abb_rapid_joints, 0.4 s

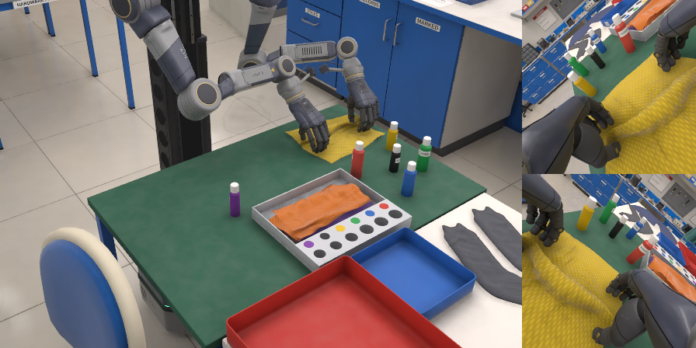R joints -24 42 -80 74 4 -82 92, 341 194 16, 1 5 -100, 99 15 1, 62, tips 15 8 125, 21 85 126, 4 86 125, -13 85 122, -28 88 109. L joints 25 -6 26 103 36 -79 -58, 343 370 15, 2 -5 -100, -99 13 -2, 30, tips 15 -26 124, 21 -71 125, 4 -72 125, -12 -67 121, -28 -69 109. Torso joints 635. Base. Camera 1478 -818 958, -66 48 -57, 58 81 0
T_ROB_R: MoveAbsJ [-23.9,42.3,-79.5,74.0,3.5,-81.6,92.3], vmax, fine, tool0;
T_ROB_R: g_MoveTo 62.1;
T_ROB_R: Set_thumb [15.1,8.0,124.6];
T_ROB_R: Set_index [21.0,84.7,125.7];
T_ROB_R: Set_middle [4.2,85.5,125.4];
T_ROB_R: Set_ring [-12.9,85.4,121.9];
T_ROB_R: Set_little [-27.8,87.6,109.2];
T_ROB_L: MoveAbsJ [25.3,-5.8,25.9,103.0,36.4,-79.2,-58.0], vmax, fine, tool0;
T_ROB_L: g_MoveTo 30.5;
T_ROB_L: Set_thumb [15.4,-25.9,123.7];
T_ROB_L: Set_index [21.1,-70.5,124.8];
T_ROB_L: Set_middle [3.9,-72.3,125.1];
T_ROB_L: Set_ring [-12.3,-66.7,121.3];
T_ROB_L: Set_little [-27.6,-68.7,109.2];
Set_torso [635.4];
Set_base [0.0,0.0,0.0];

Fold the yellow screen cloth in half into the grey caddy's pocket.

T_ROB_R: MoveAbsJ [-24.1,42.2,-79.6,73.5,3.2,-81.3,92.6], vmax, fine, tool0;
T_ROB_R: g_MoveTo 61.0;
T_ROB_R: Set_thumb [15.0,8.8,124.6];
T_ROB_R: Set_index [21.0,84.9,125.7];
T_ROB_R: Set_middle [4.2,84.7,125.4];
T_ROB_R: Set_ring [-12.8,85.6,121.9];
T_ROB_R: Set_little [-27.9,87.2,109.1];
T_ROB_L: MoveAbsJ [25.3,-5.7,25.9,102.4,36.3,-78.9,-58.2], vmax, fine, tool0;
T_ROB_L: g_MoveTo 19.6;
T_ROB_L: Set_thumb [15.9,-34.5,121.7];
T_ROB_L: Set_index [21.1,-65.4,124.3];
T_ROB_L: Set_middle [4.0,-67.8,124.5];
T_ROB_L: Set_ring [-12.2,-65.7,121.3];
T_ROB_L: Set_little [-27.5,-68.5,109.2];
